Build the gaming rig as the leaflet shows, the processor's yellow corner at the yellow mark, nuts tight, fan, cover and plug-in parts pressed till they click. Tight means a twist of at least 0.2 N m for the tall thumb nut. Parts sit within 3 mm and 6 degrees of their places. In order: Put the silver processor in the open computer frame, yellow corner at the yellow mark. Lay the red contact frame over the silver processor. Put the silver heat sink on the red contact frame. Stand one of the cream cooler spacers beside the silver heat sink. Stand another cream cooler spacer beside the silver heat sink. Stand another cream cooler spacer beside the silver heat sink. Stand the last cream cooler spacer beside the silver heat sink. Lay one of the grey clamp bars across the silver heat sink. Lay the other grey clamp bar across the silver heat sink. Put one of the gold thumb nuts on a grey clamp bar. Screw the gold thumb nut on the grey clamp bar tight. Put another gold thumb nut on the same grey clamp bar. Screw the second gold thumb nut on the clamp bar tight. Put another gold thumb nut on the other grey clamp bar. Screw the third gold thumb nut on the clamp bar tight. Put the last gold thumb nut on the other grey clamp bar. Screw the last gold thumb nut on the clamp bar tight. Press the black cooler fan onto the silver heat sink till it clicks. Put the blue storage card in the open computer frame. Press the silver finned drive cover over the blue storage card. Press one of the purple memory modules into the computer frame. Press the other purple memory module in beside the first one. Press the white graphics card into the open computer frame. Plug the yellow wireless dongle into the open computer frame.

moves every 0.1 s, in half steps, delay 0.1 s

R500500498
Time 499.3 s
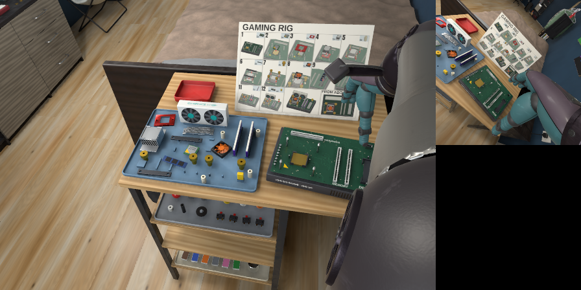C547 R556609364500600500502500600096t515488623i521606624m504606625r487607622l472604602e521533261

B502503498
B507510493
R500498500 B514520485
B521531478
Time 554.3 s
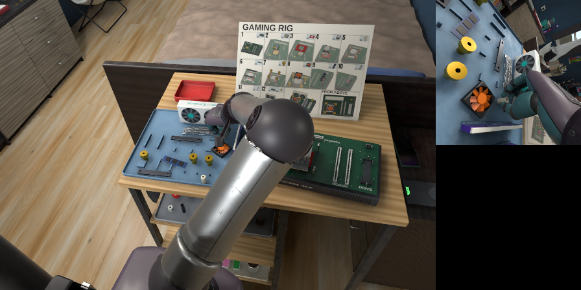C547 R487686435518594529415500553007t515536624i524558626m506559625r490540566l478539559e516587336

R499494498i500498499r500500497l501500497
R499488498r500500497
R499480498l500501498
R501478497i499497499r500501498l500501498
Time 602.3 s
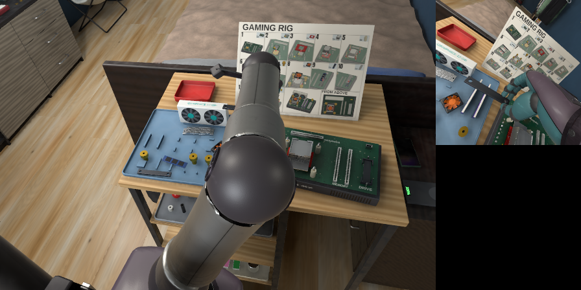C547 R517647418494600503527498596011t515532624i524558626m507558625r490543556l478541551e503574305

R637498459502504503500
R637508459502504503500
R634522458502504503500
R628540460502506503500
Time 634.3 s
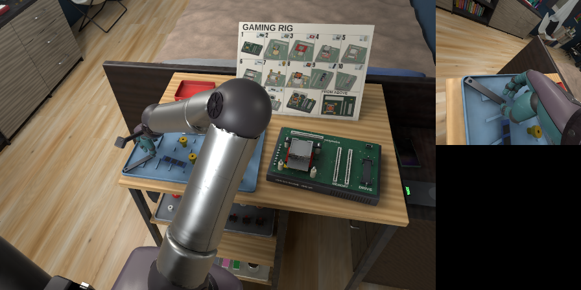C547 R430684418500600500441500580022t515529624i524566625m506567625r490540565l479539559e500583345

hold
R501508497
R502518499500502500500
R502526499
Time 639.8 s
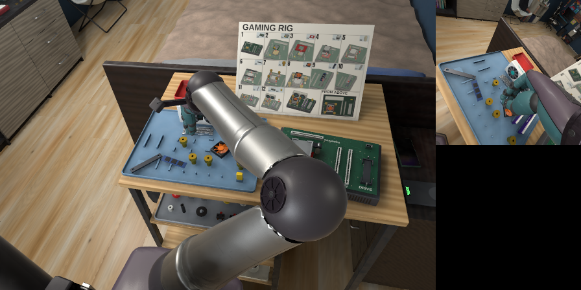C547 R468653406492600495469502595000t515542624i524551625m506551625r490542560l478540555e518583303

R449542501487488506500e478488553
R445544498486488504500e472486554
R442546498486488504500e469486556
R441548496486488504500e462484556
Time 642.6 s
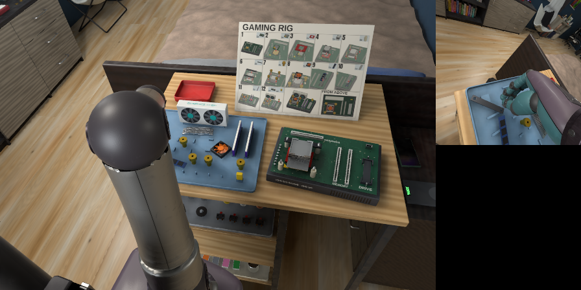C547 R430667413496600495448502586000t515542624i524551625m506551625r490542560l478540555e466569321

R507484503e495498489
R505488501505500501500
R503492501503500501500
hold
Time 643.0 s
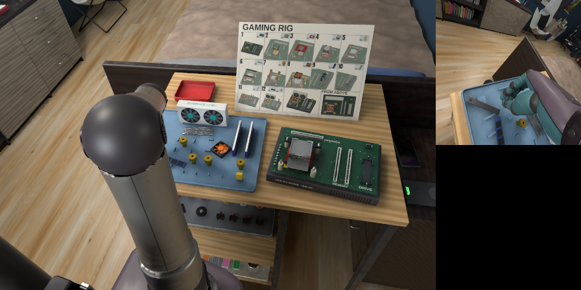C547 R431665415495600498449499586000t515542624i524551625m506551625r490542560l478540555e466568319

hold
hold
R502518496
R501540495t500500499i499501500m500501500r500499501l500499501
R501574495t500492500i501509500m500509500r499500502l501499502
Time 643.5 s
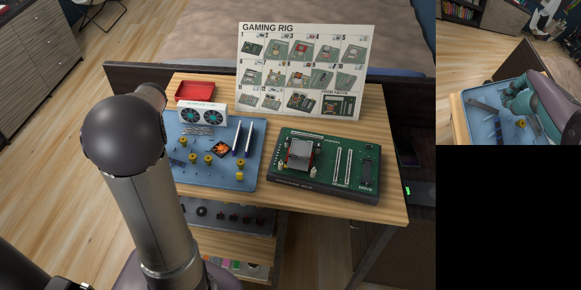C547 R431665415495600499449498586000t515542624i524551625m506551625r490542560l478540555e466568319

R501592497t500486500i501512500m500515500l501498503
R501592497t500485501i500515500m500515500r500500502l501499503
R501574497i499510500m500509500r500500502l500500502
R502544496r500500502
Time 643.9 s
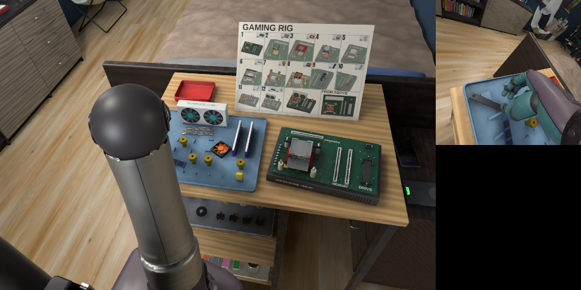C547 R431679414495600498449499586018t515531624i525562625m506564625r490541563l479539558e466570328

R502520496r500500502l500500501
Rl500500501
Rr500499501
Rr500499501
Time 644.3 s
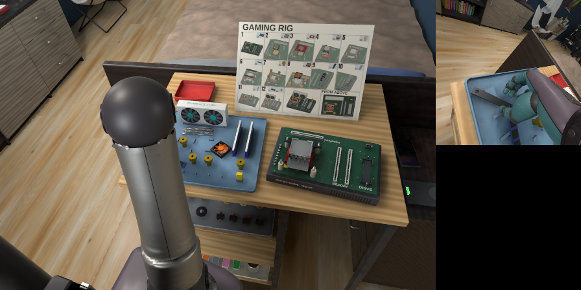C547 R431684414495600498449499586026t515526625i524567625m506567625r490541565l479539559e467571332

hold
hold
hold
R499498498
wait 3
R502498499
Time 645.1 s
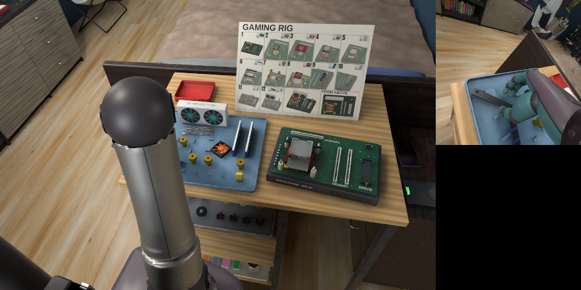C547 R430684414495600499449499586027t515526625i524567625m506567625r490540566l478539559e467571332

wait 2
R501508497498502497500
R499516498497504490500
R499524498
R499524498
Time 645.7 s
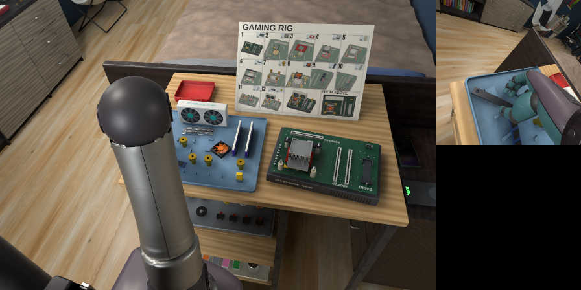C547 R430686414498600497450501587027t515526625i524567625m506567625r490540566l478539559e465572333

hold
hold
R501500497502500499500
hold
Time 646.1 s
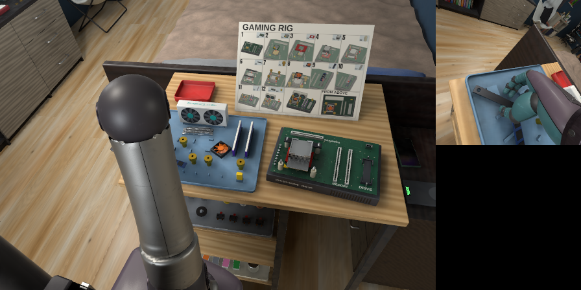C547 R430689415499600497451502587026t515526625i524567625m506567625r490540566l478539559e464572335

hold
hold
Rt499506500i500495500m500495500
hold
Rt500506500i500495500m500495500
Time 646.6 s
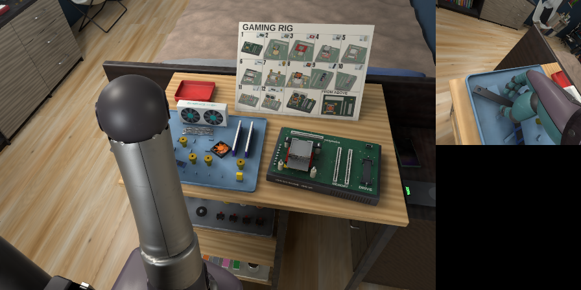C547 R430689414499600497451502587021t515529625i524565625m506565625r490540566l478539559e464572335

Rt500506500i500495500m500495500
Rt500501500i500495500m500499500
Ri500495500
Rt500504499i500499500m500498499
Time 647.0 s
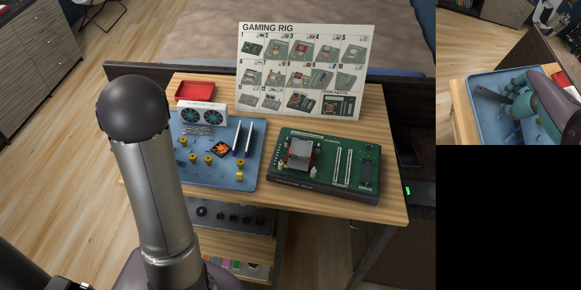C547 R430689415499600497450502587015t515532625i524560626m507562626r490540566l478539559e464572335

Rt501512497i499497499m500495498r500500499l500500499
Rt502519494i499494497m499492497r500500497l501500497
Rt503522492i498491496m499490496
R501496497t502520493r500500497l501501497
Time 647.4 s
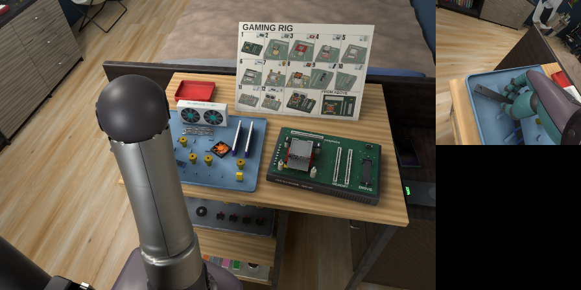C547 R430689414499600497450502587012t515534625i524560625m506562625r490540564l479539558e464572335

R501492497r500500497l501501497
R501486497i499490497
R501482497r500500497l500500498
R502482499
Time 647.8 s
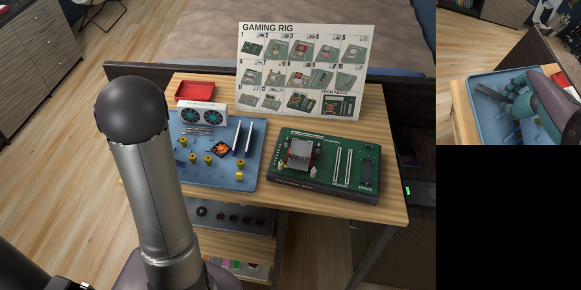C547 R430688414500600497450502587011t515535624i524560625m506561625r490540561l479540554e464572334

Ri498490496r500501497l500500498
hold
hold
Rr500501498l500501499
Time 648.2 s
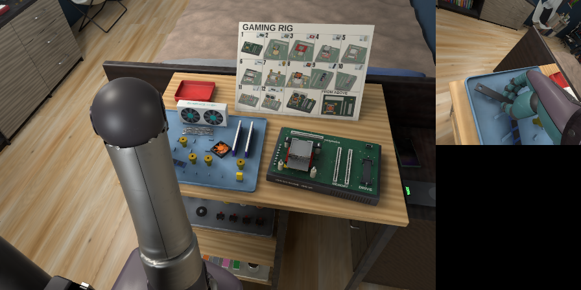C547 R430686415500600497450502587011t515535624i524559625m506561625r490541558l479540552e463572333

hold
R501496497
R501488497r499501499l500501499
R502480499
R504478507500506500500
R508480516500514500500
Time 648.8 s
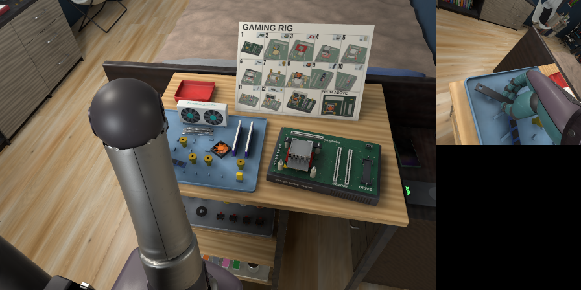C547 R430685415499600497451502587011t515535624i523559625m506561625r490542556l478541551e463571332

R514488534501526502500
R517492548501534502500
R521498557501542502500
R520498563501544502500
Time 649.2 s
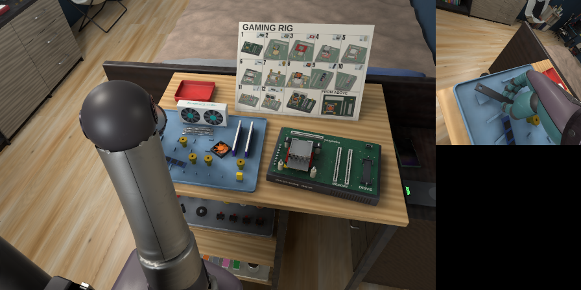C547 R432682419499600498461502592011t515535624i523559625m506561625r490542556l478542551e460571332

R521502565503546501500
R522504564503546501500
R521508562503546501500
R521510557503544501500
